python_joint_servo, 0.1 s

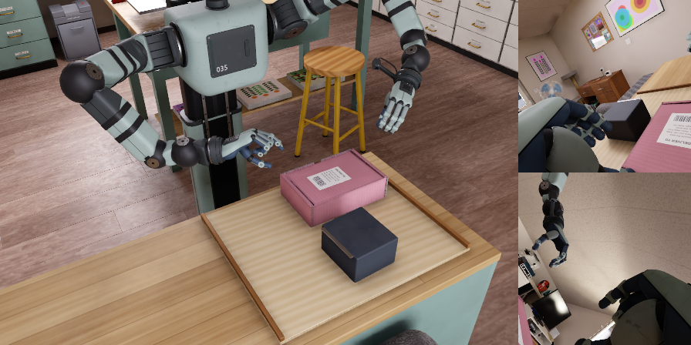R joints 112 46 21 116 -58 -2 -107, 502 -82 1047, 55 65 -52, 15 54 83, 26, tips 12 13 104, 13 65 105, 6 36 63, -8 34 55. L joints 139 41 1 100 -38 -22 -44, 537 201 1054, 5 -56 -83, -77 51 -39, 45, tips 13 -10 104, 18 -68 105, 3 -68 105, -11 -69 102. Torso joints 750. Base. Camera 1296 -503 1683, -72 34 -60, 47 88 -5
right.servo_j([1.961, 0.811, 0.373, 2.022, -1.011, -0.027, -1.876])
right.gripper.move(0.026)
right.move_thumb(0.012, 0.013, 0.104)
right.move_index(0.013, 0.065, 0.105)
right.move_middle(0.006, 0.036, 0.063)
right.move_ring(-0.008, 0.034, 0.055)
left.servo_j([2.423, 0.720, 0.013, 1.748, -0.655, -0.376, -0.760])
left.gripper.move(0.045)
left.move_thumb(0.013, -0.010, 0.104)
left.move_index(0.018, -0.068, 0.105)
left.move_middle(0.003, -0.068, 0.105)
left.move_ring(-0.011, -0.069, 0.102)
torso.move(0.750)
base.move(0.000, 0.000, 0.000)

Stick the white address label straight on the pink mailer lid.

right.servo_j([1.960, 0.811, 0.373, 2.024, -1.012, -0.025, -1.877])
right.move_index(0.013, 0.066, 0.105)
right.move_ring(-0.008, 0.034, 0.056)
left.servo_j([2.422, 0.719, 0.014, 1.748, -0.654, -0.375, -0.760])
left.gripper.move(0.046)
